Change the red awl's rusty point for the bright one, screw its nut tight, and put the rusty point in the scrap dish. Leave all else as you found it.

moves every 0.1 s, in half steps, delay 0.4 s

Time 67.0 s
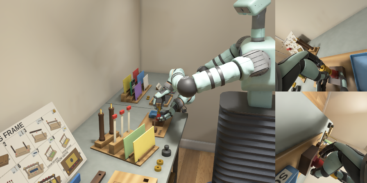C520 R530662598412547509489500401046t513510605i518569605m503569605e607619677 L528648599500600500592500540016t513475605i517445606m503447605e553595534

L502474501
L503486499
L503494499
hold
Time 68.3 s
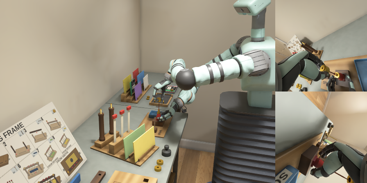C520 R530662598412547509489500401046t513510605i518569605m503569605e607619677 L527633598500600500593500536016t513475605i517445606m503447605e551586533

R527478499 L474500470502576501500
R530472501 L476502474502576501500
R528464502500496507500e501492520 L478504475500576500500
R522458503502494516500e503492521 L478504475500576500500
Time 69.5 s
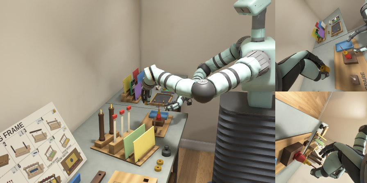C520 R538645598406534505495500400046t513510605i518569605m503569605e609617685 L509632579501600500530500404016t513475605i517445606m503447605e562589501

R504496501 L501496498499512502500
L503496499
L503496499
hold
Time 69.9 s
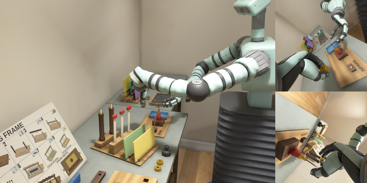C520 R536641598406534505494500400046t513510605i518569605m503569605e606613686 L505633575501600501489501401016t513475605i517445606m503447605e559591509

hold
Rt500498500i499503501m500496499
Rt500492501i498510501m500485491
Rt500485500i496515500m501473477
Rt500483499i496516498m502473467
Rt500487498m501484468
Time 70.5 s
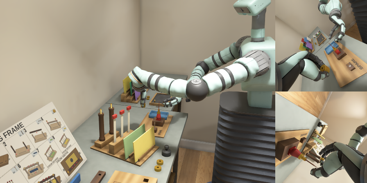C520 R536641598406534505494500400046t513510605i518569605m503569605e606613686 L505633575500600500486500401016t513475605i517445606m503447605e558591510

hold
hold
Rm500500497
hold
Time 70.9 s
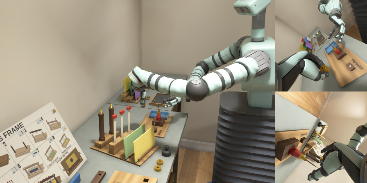C520 R536641598406534505494500400055t512496605i514585605m504542583e606613686 L505633575500600500486500401016t513475605i517445606m503447605e558591510

hold
hold
hold
hold
hold
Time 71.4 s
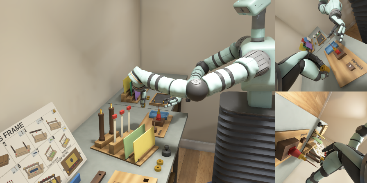C520 R536641598406534505494500400060t512489603i513588604m505537562e606613686 L505633575500600500486500401016t513475605i517445606m503447605e558591510

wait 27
R494498501t501508501i500496501
R487502501500498500500t501511499i500492499
R484504502t500513493i500488492
R483504503t500512487i500490489
R483504503502500501500t500510488i500491487
R484504502t500511493i500490493
R487502501t501510497i501490497
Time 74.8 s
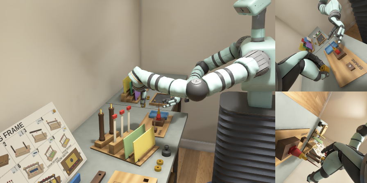C520 R534642598406534504495500400047t513498604i513580606m505537562e606613685 L505633575500600500486500401016t513475605i517445606m503447605e558591510

R492500502t501511499i501490499
R493500503t501510500i501488500
R493500503t501507500i501495500
R493500500i501495500
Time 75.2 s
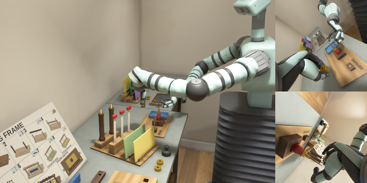C520 R530643598406534505495500400026t513512591i513566592m505537562e604612684 L505633575500600500486500401016t513475605i517445606m503447605e558591510

R494500501t500501500i500498500
Rt499498498i501492497m500500499
R501496503t499498500i500498500m501500500
R502496501t500502500
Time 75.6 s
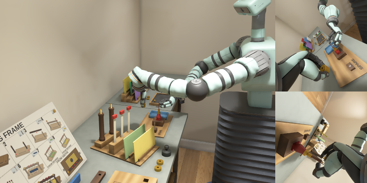C520 R527644599406534504495500400010t515523591i514556592m505536562e604612683 L505633575500600500486500401016t513475605i517445606m503447605e558591510

Rt501508498i501495498m500500499
Rt500502500i500497500m500500501
Rt500503500i500496500
Rt500502501i500497501m500500501
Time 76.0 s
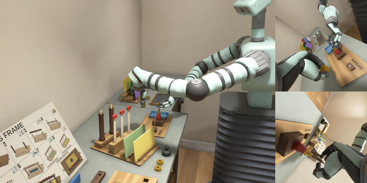C520 R527644599406534505495500400009t514523590i515551591m505536562e603612682 L505633575500600500486500401016t513475605i517445606m503447605e558591510

Ri500496501
Rt500504500i500496500
Rt500504500i501496500
Rt500504500
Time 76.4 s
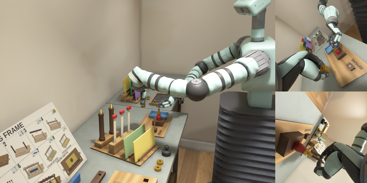C520 R527644599406534505495500400002t514527590i515548591m506536562e603612682 L505633575500600500486500401016t513475605i517445606m503447605e558591510

R502490501t500504500i500498500
R503482502t500502500
R502476504t500502498i500497497m500500499
R502474504499500497500t501503497i501495496m500500497
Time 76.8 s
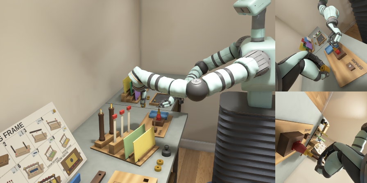C520 R527644599406534505495500400000t515532591i516543592m505536562e603612682 L505633575500600500486500401016t513475605i517445606m503447605e558591510

R503478507498500492500i501495497
R504482512499500487500t501504498m500500497
R502486518498502482500m500500497
R503488521499502477500
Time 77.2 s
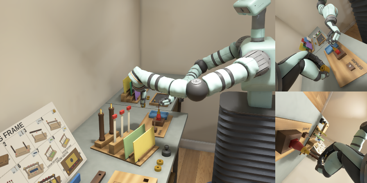C520 R526641599406534505495500400000t514532591i516543592m505536562e602610683 L505633575500600500486500401016t513475605i517445606m503447605e558591510

R502498526497502472500
R503506528497502469500m500500497
R503512531496502466500
R502514533496504463500
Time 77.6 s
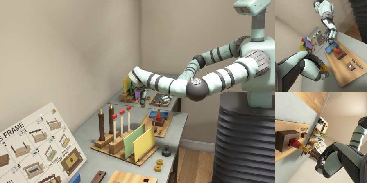C520 R527638602411545505494500400000t515532591i516543592m506536558e600603686 L505633575500600500486500401016t513475605i517445606m503447605e558591510

R502516533496504463500
R502516533496502463500
R503516531497502462500
R504518529497502462500
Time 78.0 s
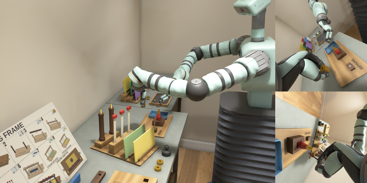C520 R527641608424565505493499400000t515532591i516543592m506536555e596590689 L505633575500600500486500401016t513475605i517445606m503447605e558591510

R503518531497504462500e465366377
R497512537498506464500e473398356
R497514537498504464500e485456383
R500520529499504463500e488512432
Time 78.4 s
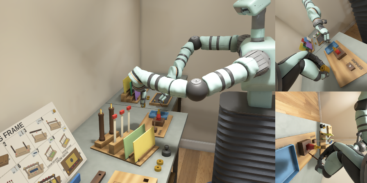C520 R528647615446584504490498400000t515532591i516543592m506536555e591572686 L505633575500600500486500401016t513475605i517445606m503447605e558591510

R504530519498502464500e490544469
R504536512499502470500e490560486
R504532505500504478500e493554493
R503516502499502487500e495538494
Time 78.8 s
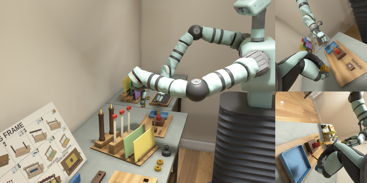C520 R527651621470595502487498401000t515532591i516543592m506536555e586553662 L505633574500600500486500401016t513475605i517445606m503447605e558591510

R506506499499500494500e498522499
hold
hold
R503498502
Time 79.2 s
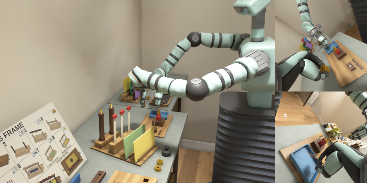C520 R528658624490599501485500401000t515532591i516543592m506536555e584562658 L505633575500600500486500401016t513475605i517445606m503447605e558591510

hold
hold
R503510499
R503522499e498536506
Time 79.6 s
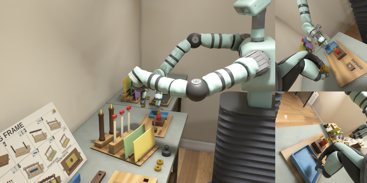C520 R528659623491600501485500401000t515532591i516543592m506536555e584564658 L505633575500600500486500401016t513475605i517445606m503447605e558591510

R503530499e500544510
R504534501500502500500e500548507
R504530501e502542504
R504520501e501534503
R503508499e500522500
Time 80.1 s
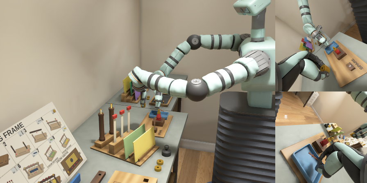C520 R528662623491600501485500401000t515532591i516543592m506536555e584567659 L505633575500600500486500401016t513475605i517445606m503447605e558591510

Re499510494
hold
R503496502
hold
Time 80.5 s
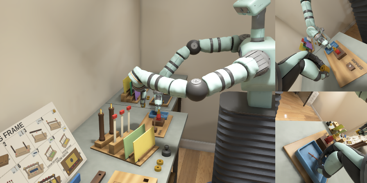C520 R528669623492600501484500401000t515532591i516543592m506536555e584575660 L505633575500600500486500401016t513475605i517445606m503447605e558591510

hold
Rt500502499i501498499
Rt499500500i500499500
Rt500499500i500501500
